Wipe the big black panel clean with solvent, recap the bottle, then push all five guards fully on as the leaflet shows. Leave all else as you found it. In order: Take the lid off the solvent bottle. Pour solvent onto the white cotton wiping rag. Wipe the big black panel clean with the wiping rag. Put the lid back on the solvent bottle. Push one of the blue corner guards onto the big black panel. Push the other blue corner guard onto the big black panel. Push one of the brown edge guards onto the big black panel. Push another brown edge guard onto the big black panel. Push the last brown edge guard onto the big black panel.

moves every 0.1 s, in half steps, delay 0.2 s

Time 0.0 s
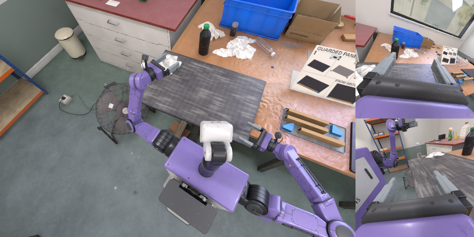C563 R580707335418507557557500582094e645694223 L487659418572507569570488429094e424733359

hold
E491500
E468500
E434501
E399501
E371502
E355502
E354502
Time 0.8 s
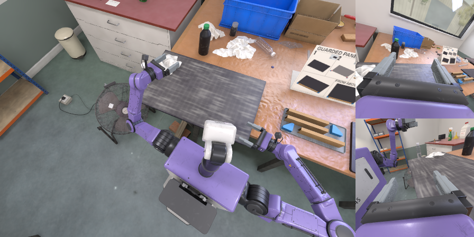C563 R580707335418507557557500582094e645694223 L487659418572507569570488429094e424733359

E369502
E396501
E434501
hold
hold
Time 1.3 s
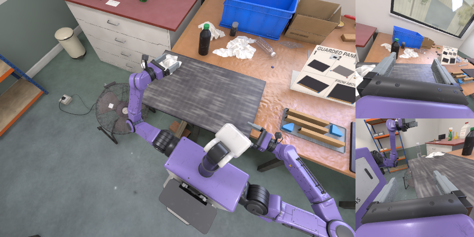C563 R580707335418507557557500582094e645694223 L487659418572507569570488429094e424733359

hold
hold
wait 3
R500494500e500494500 L500494500e500494500
R500480500e500480500 L500480500e500480500
R500462500e500462500 L500462500e500462500
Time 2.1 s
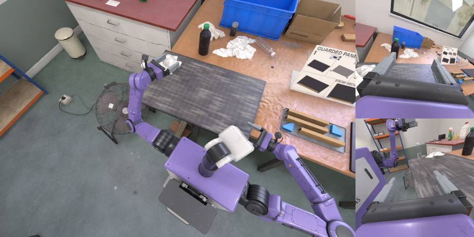C563 R580707335418507557557500582094e645694223 L487659418572507569570488429094e424733359

R500446500e500450500 L500446500e499446502
R500434500e498446499 L500434500e497436505
R500438500e499448497 L500436500e497438505
R500442500e499450497 L500442500e498444503
R500452500e500452500 L500452500e501452498
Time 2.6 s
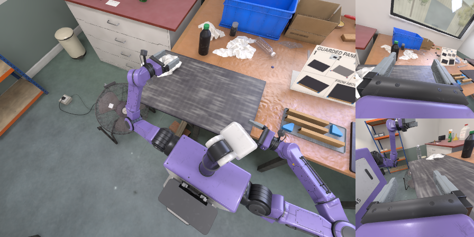C563 R580697335418507557557500582094e645685223 L487649418572507569570488429094e424722360

R500450500e500448500 L500450500e501450498
R500448500e500446500 L500448500e501448498
R501446498e498444499 L500446500e500446500
R501446498e498448499 L500448500e500448500
R500448500e500450500 L500450500e500450500
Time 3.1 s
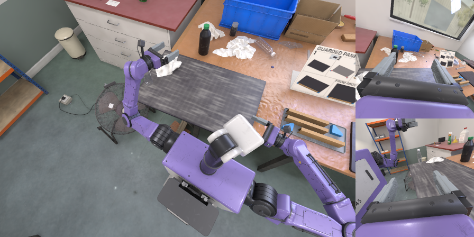C563 R580686335418507557557500582094e645674223 L487638418572507569570488429094e424711360

R500454500e500452500 L500454500e501454498
R500466500e501454503 L500466500e504466493
hold
L499494497
hold
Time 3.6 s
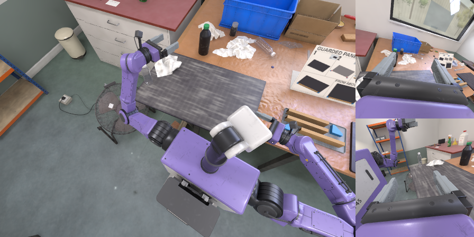C563 R580676335418507557557500582094e645664223 L487628418572507569570488429094e424702359

L500498500
hold
hold
R541492549486524508500
R583486599472548516500
R621478638462566522500
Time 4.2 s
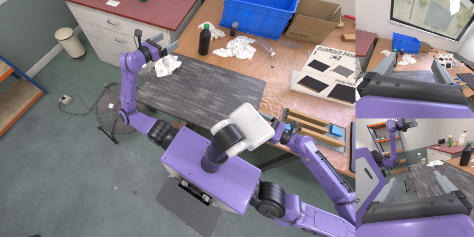C563 R580676335418507557557500582094e645663223 L487628418572507569570488429094e424702359

R630476643463570525500
R629470637468572528500
R623466627470572531500
R617462617475570534500
R610460610479568536500
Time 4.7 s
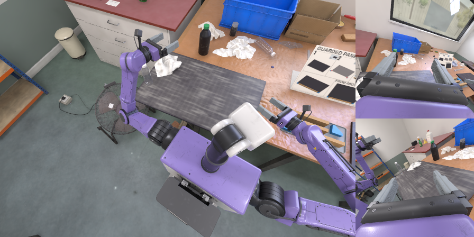C563 R604671362449513585584529546094e646648235 L487628418572507570570488429094e424702359

R600462602483568537500
R591462594484566539500e500482576
R580464586488566541500e494480578
R568464579490564545500e488474581
R552470570492562546500
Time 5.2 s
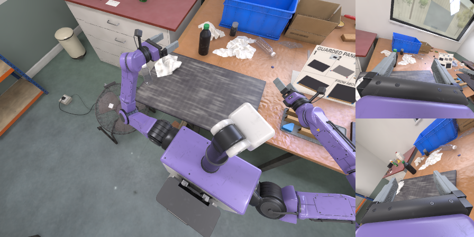C563 R626663385490519598583556498094e646642251 L487628418572507570570488429094e424702359

R539476564492560549500
R525486556493560552500
R512494551494560554500
R495504541493558556500
R480512535492556558500
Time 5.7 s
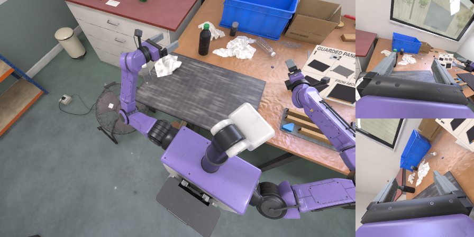C563 R636658399524529593549579463094e641636268 L487628418572507570570488429094e424702359

R463522525489554558500
R450534519488554560500
R432544509484554560500
R418550501481554561500
R400554488477552563500
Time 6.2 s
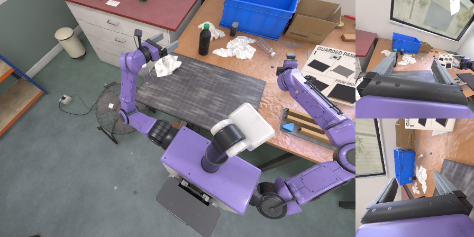C563 R630662406542550576494585448094e631632285 L487628418572507570570488429094e424702359

R387558480473550563500
R372562470468550563500
R359560460464548562500
R346556447458548561500
R336548435453546561500
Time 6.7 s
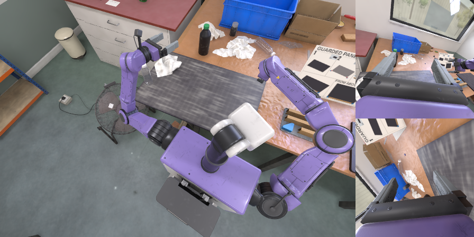C563 R607675402536580548439559447094e618632300 L487628418572507570570488429094e424702359

R327538423445544558500
R330526418443540555500
R378514439456528539500
R436504467
R484502491
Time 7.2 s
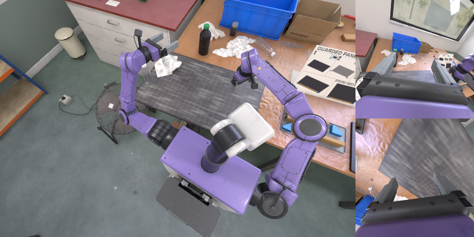C563 R572683388505600506408507461094e605635310 L487628418572507570570488429094e424702359

hold
hold
hold
hold
B500500501
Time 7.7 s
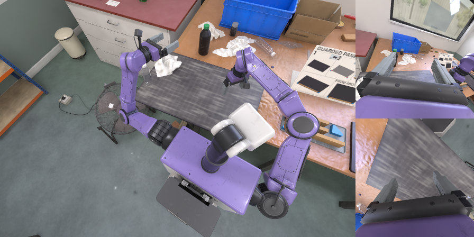C563 R567684385500600500406500465094e604636311 L487628418572507569570488429094e424702359

B500500506
B500500513
B500500521
B500500528
R497500501 L496500500 B500500535
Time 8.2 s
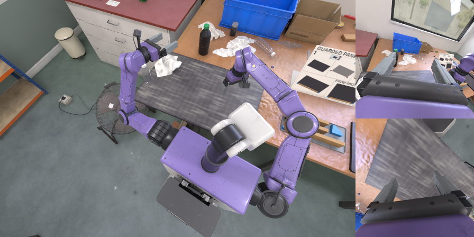C563 R565684386500600500407500463094e603636313 L484628417570507571571488431094e422702357

B500500542
B500500548
R498498499 B500500554
B500500560
L498500499 B500500565
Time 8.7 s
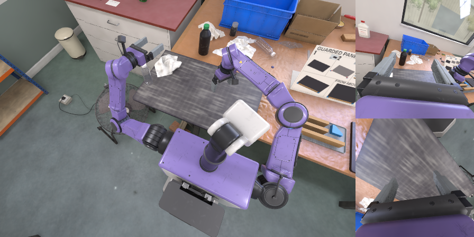C563 R549684392500600500413500450094e596636325 L464628411560507580580488441094e410702342

R499500499 B500500570
B500500575
L500498497 B500500580
R499500498 B500500583
B500500586
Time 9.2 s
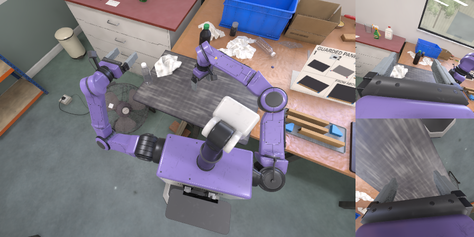C563 R519684396500600500427500431094e580636343 L432628394539507592592488462094e396702313

B500500588
B500500591
R500498500 L499500498 B500500592
B500500593
B500500593
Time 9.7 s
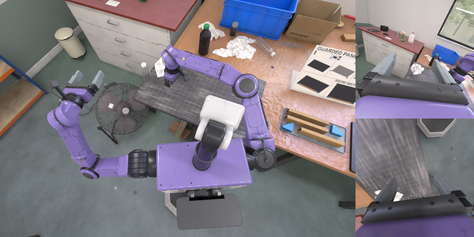C563 R481684390500600500451500413094e555636358 L399628363510507599599487491094e389702274

B500500593
B500500593
B500500591
B500500589
B500500586
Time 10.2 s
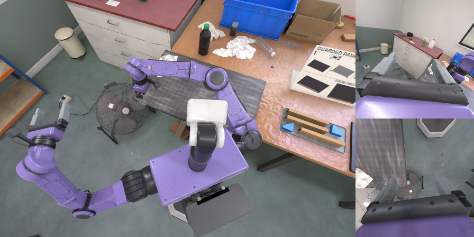C563 R445684373500600500481500402094e526636365 L376628321478507597597487522094e394703234

B500500583
B500500579
L502498502 B500500575
B500500571
B500500566
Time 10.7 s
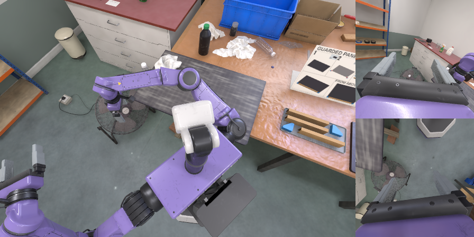C563 R421684350500600500508500400094e504636365 L368628282454507588588487547094e406703206

B500500560
R501500503 B500500554
L501500503 B500500548
B500500541
B500500534
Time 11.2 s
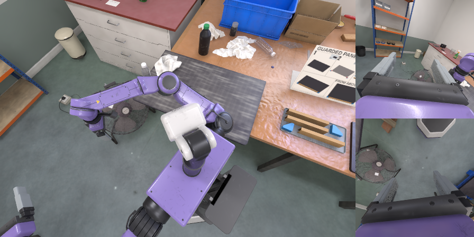C563 R405684325500600500531500405094e480636358 L369628246434507575574487566094e426702180

R502500501 L501500503 B500500528
B500500521
B500500513
R502500504 L499500504 B500500506
hold
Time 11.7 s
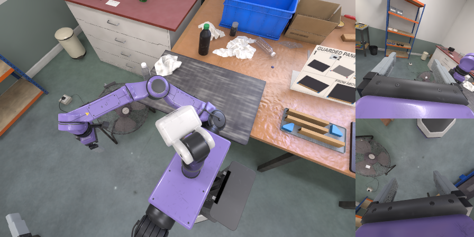C563 R400684313500600500541500409094e473636355 L372628231427507568567487573094e434702172

hold
hold
hold
L495512468511494491500
L487526433526486479500
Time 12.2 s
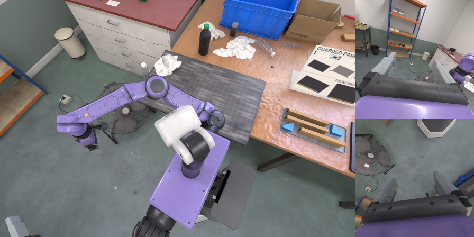C563 R400684313500600500541500409094e472636355 L373628231426507567566488574094e435702172

L478554392546478463500
L476580366559474451500
L478606360573474441500
L483624366581476436500
L490640385588480433500e560588562
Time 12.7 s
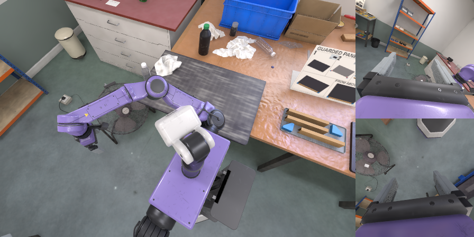C563 R400684313500600500541500409094e473636355 L369637213420506560551455573094e441715178

L495652403594484435500e562584573
L499660422600490437500
L499664440606494441500
L494662458611498449500
L488662471614496458500e528554641
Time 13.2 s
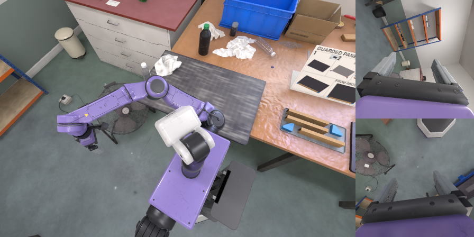C563 R400684313500600500541500409094e473636355 L368668190416506554510404526094e453734195

L476658479616492474500e511538661
L458656479616484488500e491518672
L435650476611468507500e460490683
L412644470603450515500e435462678
L396638465595432515500e412432668
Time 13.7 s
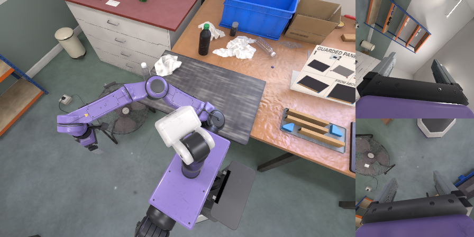C563 R400684313500600500541500409094e472636355 L363702183413480545489418444094e453741229

L391634466591420508500e398408646
L390634477591418493500e396388628
L396638498594422481500e397374604
L403640527600436468500e406364584
L411640558606448463500e415358563
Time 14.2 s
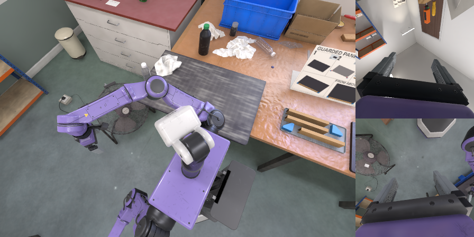C563 R400684313500600500541500409094e473636355 L342731177410464476534474410094e433723258

L420630595611464459500e429358549
L429618625613478460500e440366532
L440598652614490463500
L452580665613496467500
L471560678614500470500
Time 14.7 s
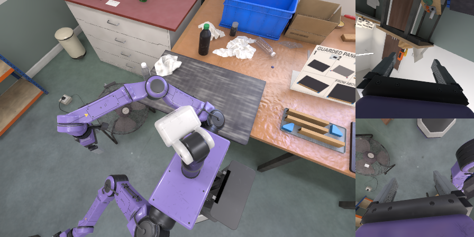C563 R400684313500600500541500409094e473636355 L324760194421522443561529426094e419695268

L488546687614504473500
L513532701616508474500
L537520705619508473500
L569506695619504473500
L595494681616502469500
